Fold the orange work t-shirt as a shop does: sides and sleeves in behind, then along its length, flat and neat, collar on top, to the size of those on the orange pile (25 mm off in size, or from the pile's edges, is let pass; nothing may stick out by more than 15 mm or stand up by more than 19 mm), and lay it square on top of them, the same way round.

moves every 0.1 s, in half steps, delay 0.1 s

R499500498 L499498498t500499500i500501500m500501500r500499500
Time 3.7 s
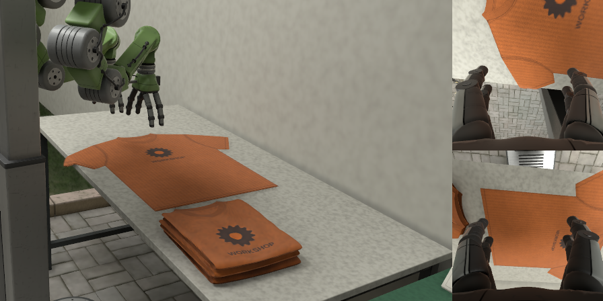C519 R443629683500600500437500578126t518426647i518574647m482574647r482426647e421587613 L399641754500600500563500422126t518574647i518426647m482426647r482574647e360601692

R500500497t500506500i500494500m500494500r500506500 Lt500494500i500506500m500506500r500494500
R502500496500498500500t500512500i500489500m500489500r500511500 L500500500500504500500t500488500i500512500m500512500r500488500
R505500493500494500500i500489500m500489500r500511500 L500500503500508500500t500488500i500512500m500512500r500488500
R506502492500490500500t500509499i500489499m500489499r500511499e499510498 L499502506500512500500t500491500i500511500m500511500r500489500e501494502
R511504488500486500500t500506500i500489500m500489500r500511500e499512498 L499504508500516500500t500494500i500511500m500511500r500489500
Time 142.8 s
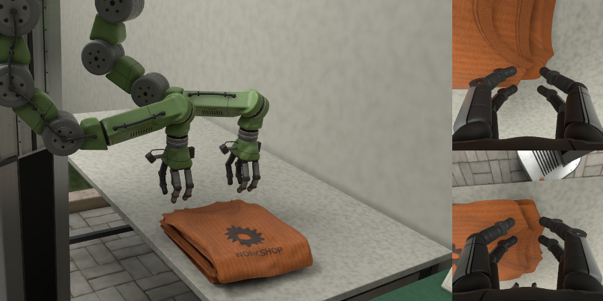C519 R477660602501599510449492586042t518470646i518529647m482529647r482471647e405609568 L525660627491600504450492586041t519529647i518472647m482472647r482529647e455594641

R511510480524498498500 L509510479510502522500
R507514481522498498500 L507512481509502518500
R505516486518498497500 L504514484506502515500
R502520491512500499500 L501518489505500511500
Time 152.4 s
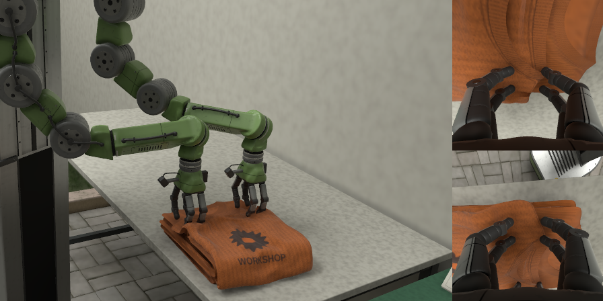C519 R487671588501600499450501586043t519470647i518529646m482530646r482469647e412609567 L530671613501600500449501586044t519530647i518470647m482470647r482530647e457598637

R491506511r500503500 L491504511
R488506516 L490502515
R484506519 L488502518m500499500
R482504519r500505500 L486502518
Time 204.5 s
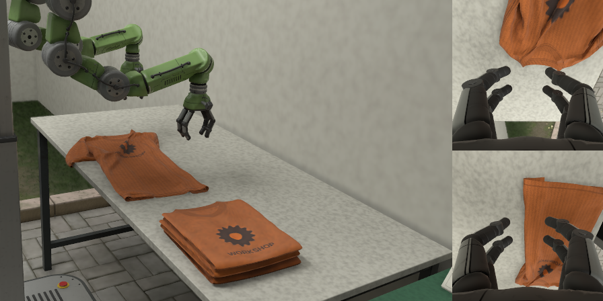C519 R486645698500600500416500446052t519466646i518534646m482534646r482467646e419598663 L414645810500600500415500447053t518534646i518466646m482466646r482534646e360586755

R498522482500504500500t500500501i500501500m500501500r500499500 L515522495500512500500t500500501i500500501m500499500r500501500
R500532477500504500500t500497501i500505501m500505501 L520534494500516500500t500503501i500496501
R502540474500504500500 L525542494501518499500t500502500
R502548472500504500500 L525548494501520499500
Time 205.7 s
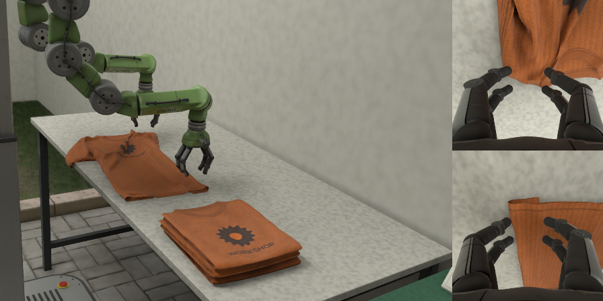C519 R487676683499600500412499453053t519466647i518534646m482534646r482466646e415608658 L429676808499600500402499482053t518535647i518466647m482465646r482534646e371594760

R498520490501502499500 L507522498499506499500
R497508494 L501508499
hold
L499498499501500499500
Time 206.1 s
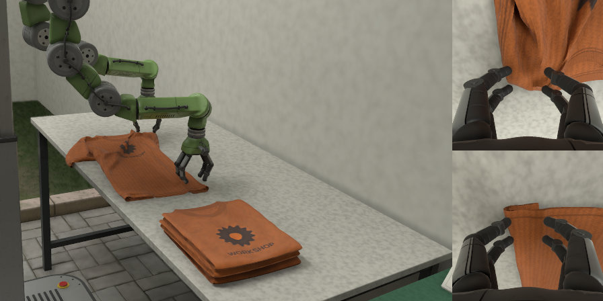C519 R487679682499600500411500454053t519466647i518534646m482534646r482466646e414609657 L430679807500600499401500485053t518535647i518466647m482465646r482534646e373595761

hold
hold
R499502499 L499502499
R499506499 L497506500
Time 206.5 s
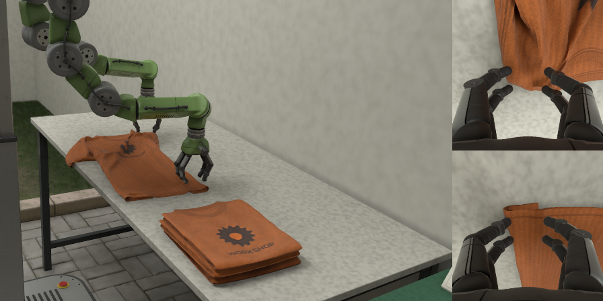C519 R487679682500600500411500454053t519466647i518534646m482534646r482466646e414609657 L430679807500600500401500485053t518535647i518466647m482465646r482534646e373595761

R499512499 L497512500
R499516499 L499514499
R499518499 L497518497
R499518499 L497518497
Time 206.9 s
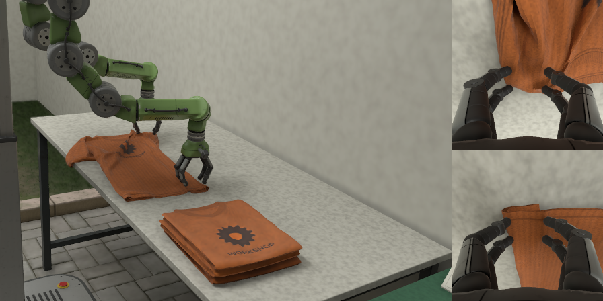C519 R487683682499600500411500454053t519466647i518534646m482534646r482466646e415609657 L430682807500600500401500485053t518535647i518466647m482465646r482534646e373596761

R499516499 L496518499
R497514500 L499514499
R499510499 L499510499
R497508497 L499508499
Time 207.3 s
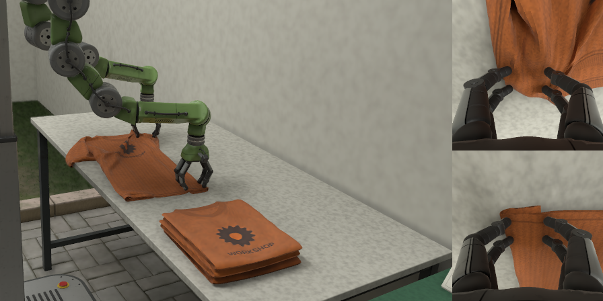C519 R487686682500600500411500454053t519466647i518534646m482534646r482466646e415609657 L430686807500600500401500485053t518535647i518466647m482465646r482534646e374596762

R497506497 L497506500
R497504500
R497504500 L497502497i500499500
L499504499
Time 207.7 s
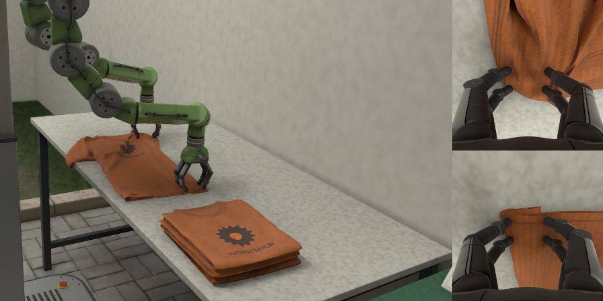C519 R487687682500600500411500454053t519466647i518534646m482534646r482466646e415610657 L430687807500600500401500485053t518535647i518466646m482465646r482534646e374596762

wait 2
Li500499501
Rt499499499r500499501
Rt499503499i500497500m500498500r500502500 Lt500497500i500502501m500502500r500497500
Rt500505500i500495500m500495500r500505500 Lt500495500i500504500m500505500r500495500
L497504497i500505500
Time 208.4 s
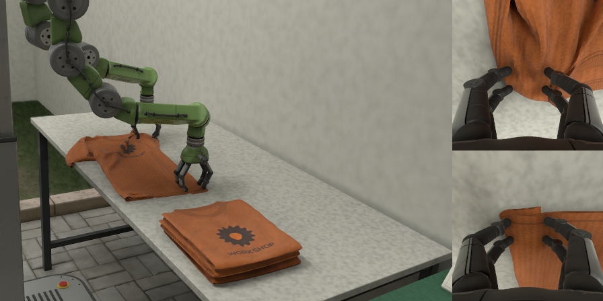C519 R487687682500600501411500454049t518468646i518533646m482533646r482467646e415610657 L430687807501600500401501485050t518532647i518467646m482467646r482533646e374596762

Rt500504500i500495500m500495500 Lt500495500m500504500r500495500
Rt500505500i500495500m500495500r500504500 L496504499t500495500i500504500m500504500r500495500
Ri500495500m500495500r500504500 Lt500495500i500504500m500504500r500495500
Rt500504500i500495500m500495500r500504500 Lt500495500m500504500r500495500
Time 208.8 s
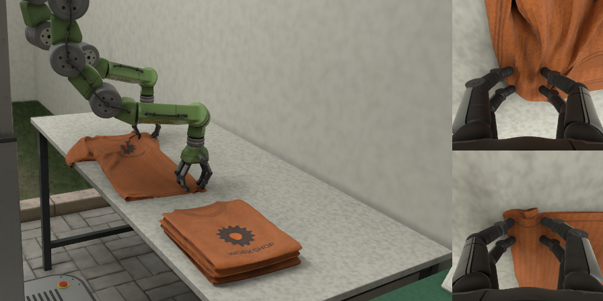C519 R487687682500600501411500454039t518473646i518528646m482528646r482471646e415610657 L430687807501600500401501485040t518527647i518470646m482472646r482527646e374596762

Rt500504500i500495500m500495500r500504500 Lt500495500i500504501m500504500r500495500
Rt500504500i500495500m500495500r500504500 Lt500495500i500504501m500504500r500495500
Rt500504500i500495500m500495500r500504500 Lt500495500m500504500r500495500
Rt500504500i500495500m500495500r500504500 Lt500495500i500504500m500504500r500495500
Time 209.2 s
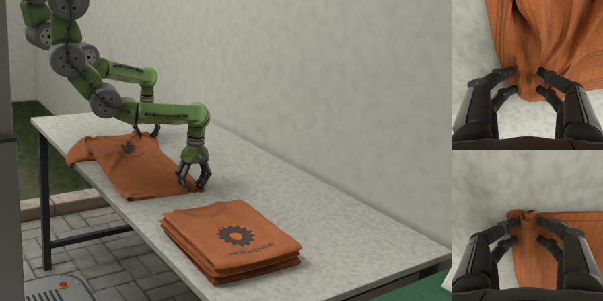C519 R487687682500600500411500454029t518477646i518523646m482523647r482475646e415610657 L430687807501600500401501485032t518521647i518473646m482476646r482522646e374596762

Rt500504500i500495500m500495500r500504500 Lt500495500i500505500m500504500r500495500
Rt500504500i500495500m500495500 Lt500495500m500504500r500495500
Rt500504500i500495500m500495500r500504500 Lt500495500i500504500m500504500r500495500
Rt500504500i500495500m500495500 Lt500495500i500504500m500504500r500495500
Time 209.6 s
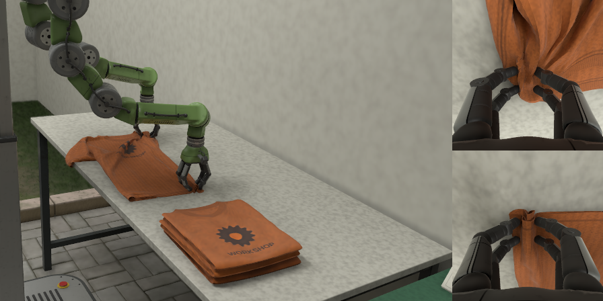C519 R487687682500600500411500454021t518481646i518518647m482518647r482478646e415610657 L430687807501600500401501485023t518515647i518477646m482480646r482517647e374596762

Rt500504501i500495500m500495500r500504501 Lt500495500m500504501r500495500
Rt500504501i500495500m500495500 Lt500495500i500504501m500504501r500495500
Rt500505500i500494500m500494500r500504501 Lt500494500m500505500r500495500
Rt500506500i500494500m500494500r500505500 Lt500494500i500504501m500506500r500495500
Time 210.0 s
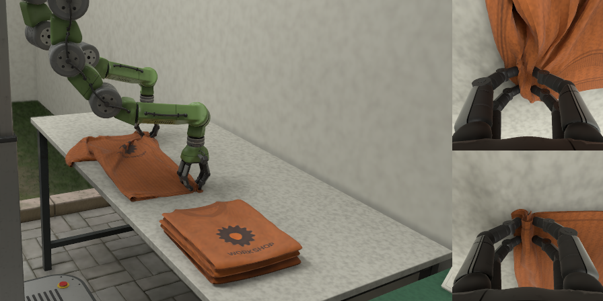C519 R487686682500600500411500454013t518485647i518514647m482514647r482481647e415610657 L430687807501600500401501485015t518510647i518479646m482484647r482512647e374596762

Rt500507499i500493499m500494499r500506499 Lt500494499i500505500m500506499r500495499
Rt500507499i500493499m500493499r500506499 Lt500493499i500505500m500506500r500494500
R496506499t500502499i500492499m500493499r500506500 Lt500493499i500505500m500506500r500494500
Ri500497499 Li500505500m500506500
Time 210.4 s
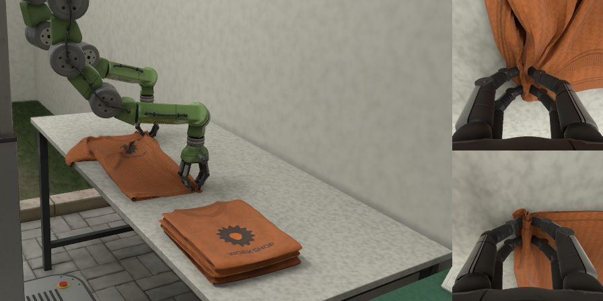C519 R487686682500600500411500454008t518488648i518512648m482510648r482485647e415610657 L430687807501600500401501485007t518505647i518482647m482489648r482508648e374596762

Rm500493499r500506500 Li500501500m500507499r500493499
Rm500492499r500502499 Lt500498499i500500499m500509499r500492499
Rt500503499i500495498m500495498r500505498 Lt500492497i500509497m500512495r500488495
Rt500512495i500482492m500482491r500518492 Lt500483491i500524490m500526486r500475486
Rt500521489i500469483m500470481r500531484 Lt500475484i500536481m500537475r500463474
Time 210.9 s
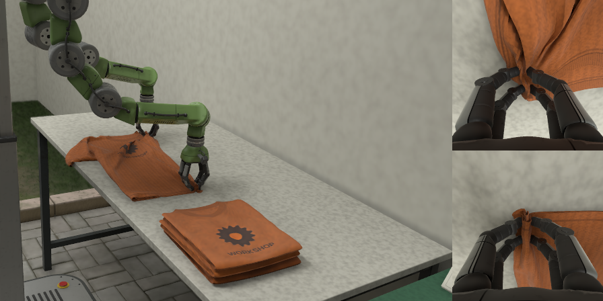C519 R487686682500600501411500454007t518488647i518510647m482508648r482486647e415610657 L430686807500600500401501485002t518501647i518483646m482490648r482507648e374596762

Rt500527484i500462475m500463473r500539476 Lt500474483i500537479m500540473r500461472
Rt500526485i500463476m500463474 Lt500475483m500539473
Rr500537477
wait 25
Rt500523488i500467480m500467478r500533481
Rt500507495i500487491m500487491r500515492
Rt500486500i500513499m500515499r500490499
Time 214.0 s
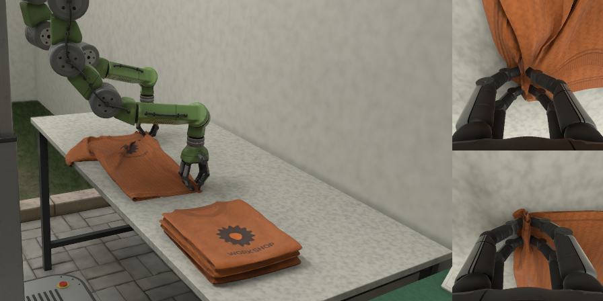C519 R487687682500600501411500454004t518489646i518509647m482507647r482487646e415610657 L430687807500600500401500485001t518501646i518484646m482490648r482506648e374596762

Rt500477500i500525500m500527499r500478500
Rt500475501i500529501m500530500r500475501
Rt500479500i500526500m500527499r500476501
Rt500486500i500518499m500518499r500483500
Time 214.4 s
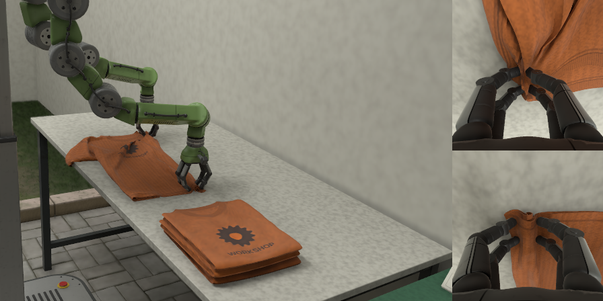C519 R487687682500600500411500454048t518467646i518531646m482531646r482470646e415610657 L430687807500600500401500485001t518501646i518484646m482490648r482506648e374596762

Ri500512499m500512499r500488500
Rt500505500i500492500m500492500r500507500
Rt500520498i500472496m500472496r500526496
Rt500530494i500458490m500458490r500540489
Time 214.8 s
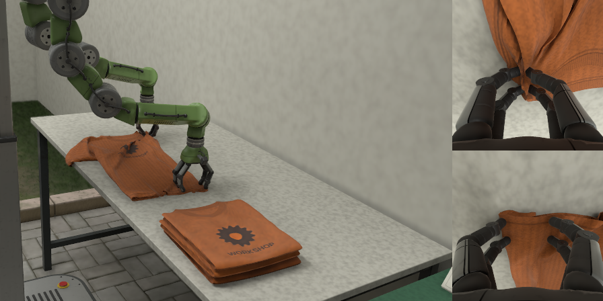C519 R487687682500600501411500454063t518461646i518539645m482540645r482463646e415610657 L430687807500600500401500485001t518501646i518484646m482490648r482507648e374596762

Rt500527492i500462487m500462487r500538486
R500498500t500517495i500478493m500478493r500522493
Rt500505501i500497502m500493501r500507501
Rt500500503i500503505m500498503r500502503
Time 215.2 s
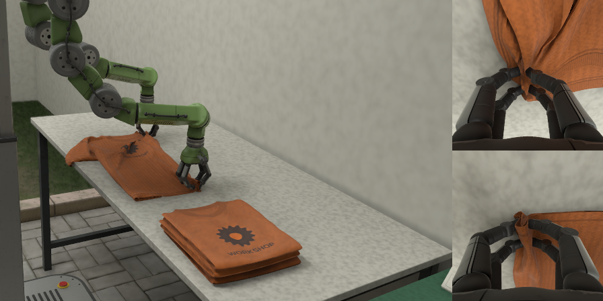C519 R487687682500600500411500454005t518486641i518506639m482511640r482490640e415610657 L430687807500600500401500485001t518501646i518484646m482490648r482507648e374596762

Rt500499502i500504504m500500502r500501502
Rt500499501i500503503m500500501r500500501
Rt500499501i500503502m500501501r500500501
Rt500499502i500504502m500501502r500499502
Rt500498502m500502502r500498502
Rt500499501
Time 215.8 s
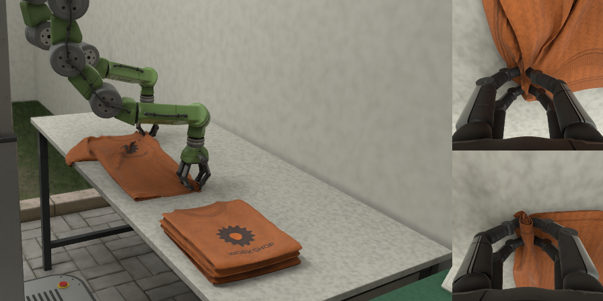C519 R487687682500600500411500454014t518483646i518513645m482514645r482488645e415610657 L430687807500600500401500485001t518501646i518484646m482490648r482507648e374596762

Ri500501501
Ri500501501
Ri500501501
Rr500498501
Ri500501501
hold
hold
Rm500501500
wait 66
Rt500496501i500505501m500504501r500494501
R497500500t500489501i500514501m500512501r500485502
Rt500483501i500520501m500519501r500478501
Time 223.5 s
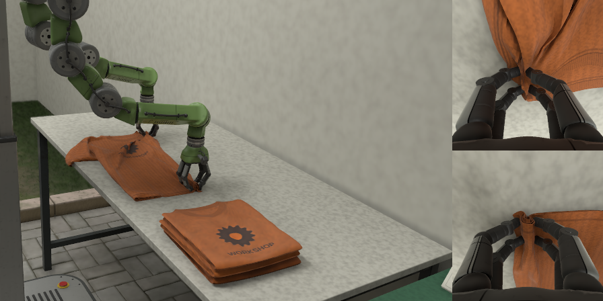C519 R487687682500600500411500454023t518479647i518518647m482519646r482484646e415610657 L430687807500600500401500485001t518501646i518484646m482490648r482506648e374596762

Rt500484500i500520500m500518500r500479501
R499502499i500516500m500513500r500482500
Ri500512499m500509500r500486500
Rt500499500i500508499m500506500r500489500
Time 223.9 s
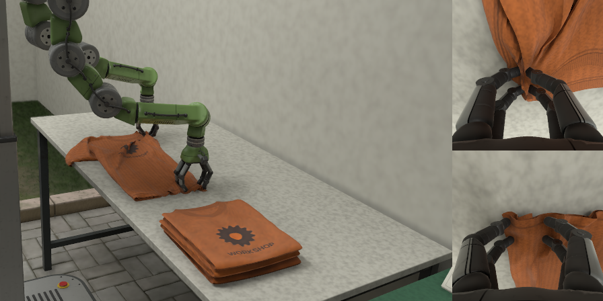C519 R487687682500600501411500454058t518463647i518538647m482536647r482463646e415610657 L430687807500600500401500485001t518501646i518484646m482490648r482506648e374596762

Rr500493499
Rt500501500i500501500m500500499r500498500
Rt500506499i500491500m500491499r500510500
Rt500512498i500480498m500481497r500521498
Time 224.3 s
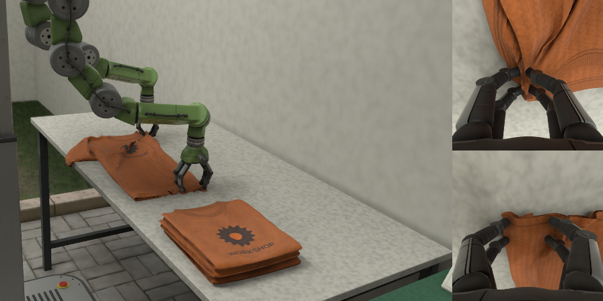C519 R487687682500600500411500454062t518464647i518541646m482538646r482458646e415610657 L430687807500600500401500485001t518501646i518484646m482490648r482507648e374596762

Rt500518496i500473495m500474495r500528495
Rt500513497i500481496m500482496r500519496
Rt500508499i500491499m500491499r500509499
Rt500503501i500499501m500499501r500501501
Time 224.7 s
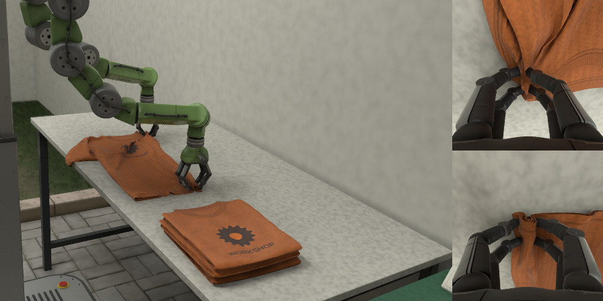C519 R487687682500600500411500454020t518481643i518517642m482515642r482483643e415610657 L430687807500600500401500485001t518501646i518484646m482490648r482507648e374596762

Rt500500502i500503503m500502503r500498503
Rm500503502
Ri500503502r500498502
Rt500500501m500502501r500498501
hold
Rt500500501i500501501m500502501r500498501
R497496500t500496501i500505501m500505501r500494501
R497490500t500489501i500510501m500511501r500488501
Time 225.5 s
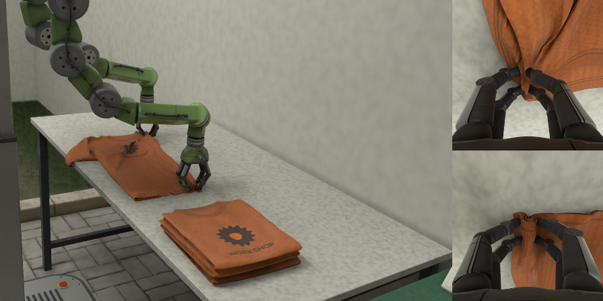C519 R487687682500600500411500454024t518481646i518521646m482519646r482481646e415610657 L430687807500600500401500485001t518501646i518484646m482490648r482506648e374596762

R499480499t500485501i500513501m500515501r500485501
R499472499t500488500i500511500m500513500
R497468500m500508500
R494468497499500501500
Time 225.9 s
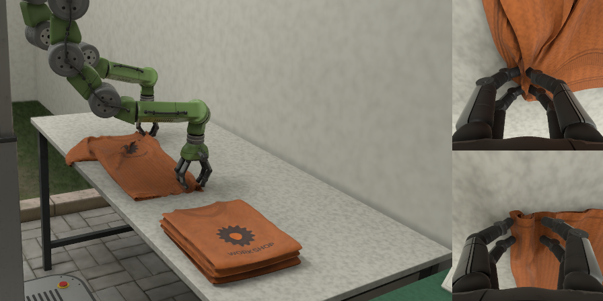C519 R487682681500600500411500454050t518467647i518533647m482533647r482467647e414609657 L430687807500600500401500485001t518501646i518484646m482490648r482506648e374596762

R486472492496500504500t500499500
R477476486495500509500
R469484484493500510500
R466492481493500510500
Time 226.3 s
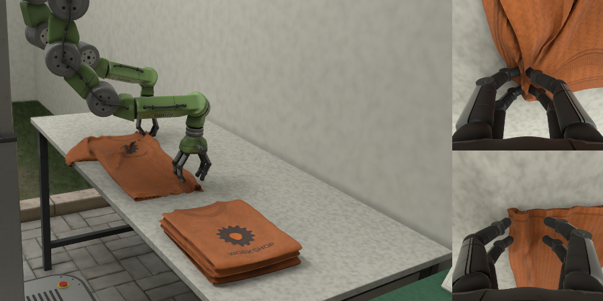C519 R483677679496600498411495454053t518465647i518535647m482534646r482466647e412608656 L430687807500600500401500485001t518501646i518484646m482490648r482506648e374596762

R466500481495500511500
R470502482495500511500
R471506484493500510500
R474508486495500509500
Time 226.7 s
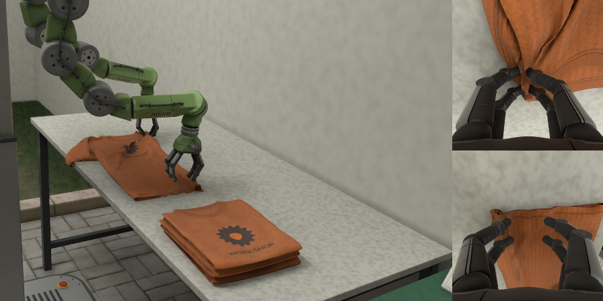C519 R476677675488599494412487454054t518465647i518535647m482534646r482466647e410608656 L430687807500600500401500485001t518501646i518484646m482490648r482506648e374596762

R480508489
R487506493497500503500
R493502496499500501500
hold
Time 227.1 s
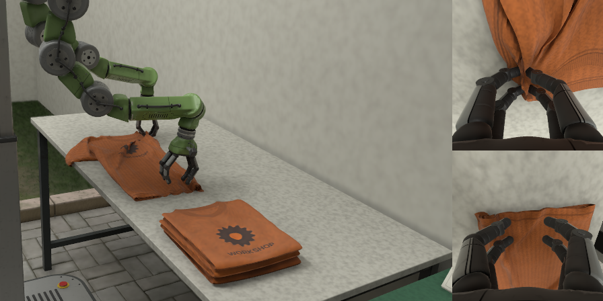C519 R473678673485598491413483455054t518465647i518535647m482534646r482466647e409608655 L430687807500600500401500485001t518501646i518484646m482490648r482506648e374596762

Lr500462473
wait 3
R499502501
R499506501
R499512501
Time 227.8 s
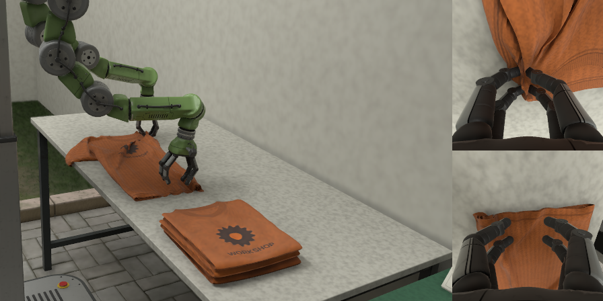C519 R473679673485598491413483455054t518465647i518535647m482534646r482466647e409608655 L430687807500600500401500485001t518501646i518484646m482490648r482507648e374596762

R496514501
R496516501
R496516501
R497514503
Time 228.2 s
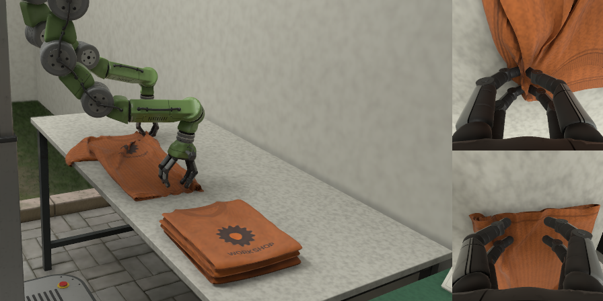C519 R473683674485598491413482455054t518465647i518535647m482534646r482466647e410609655 L430687807500600500401500485001t518501646i518484646m482490648r482507648e374596762

R497514503
R499510501
R497508500
R497506500
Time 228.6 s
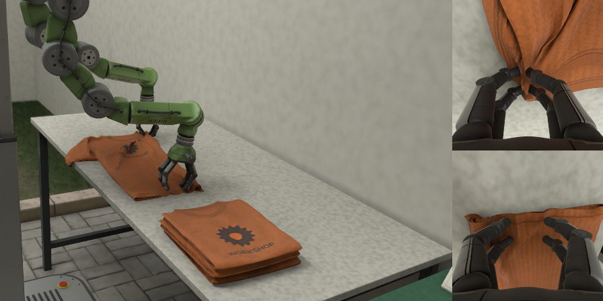C519 R472685674485598491413483455054t518465647i518535647m482534646r482466647e410610656 L430687807500600500401500485001t518501646i518484646m482490648r482507648e374596762

hold
R493502499
R490502496r500499500
R481502490
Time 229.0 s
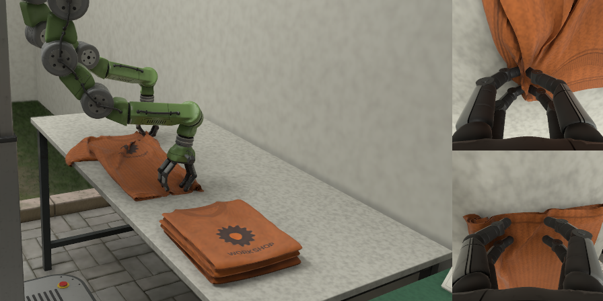C519 R472685674485599491412483455054t518465647i518535647m482534646r482465647e409610655 L430687807500600500401500485001t518501646i518484646m482490648r482507648e374596762

R474502486
R466502484
R461502479t500499500
R459502477
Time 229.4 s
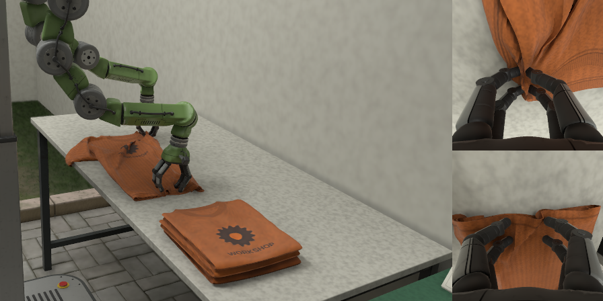C519 R466685671486599492412483455054t518465647i518535647m482534646r482465647e402611653 L430687807500600500401500485001t518501646i518484646m482490648r482506648e374596762

R459502477
R457502478
R457502478
R457502478
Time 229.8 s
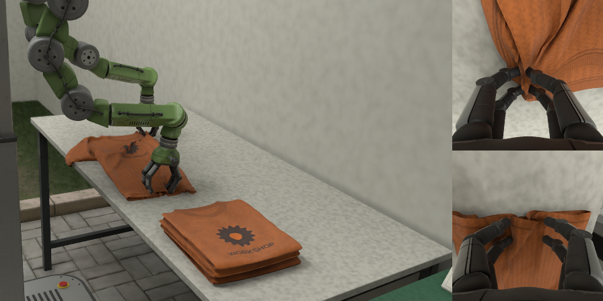C519 R457685667486599492412483455054t518464647i518535647m482534646r482464647e393611650 L430687807500600500401500485001t518501646i518484646m482490648r482506648e374596762

R459502477
R459502477t500501499
R459502480r500501500
R463502481
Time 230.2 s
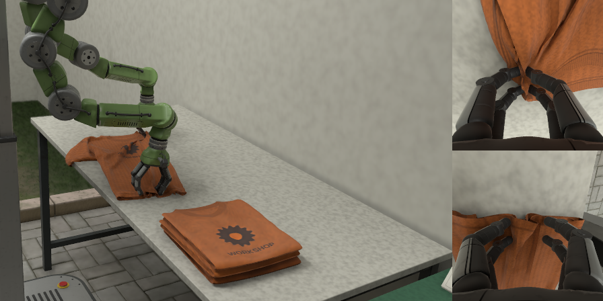C519 R449685662486599492412483455054t518465646i518535647m482534646r482464647e385611648 L430687807500600500401500485001t518501646i518484646m482490648r482506648e374596762

R469502484
R479502488t500500501
R487502493
R493502496r500502500
